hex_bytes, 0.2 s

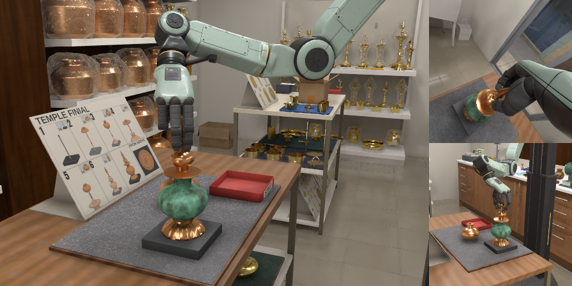R -70 226 853, 0 100 1, 9 1 -100, 28, tips 20 31 149, 31 80 150, 8 77 149, -13 52 68. Camera 476, 0 26 97, 100 -1 0

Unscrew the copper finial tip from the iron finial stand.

8038018067EC80AC19B6780080080080080080080080F8048007F3826
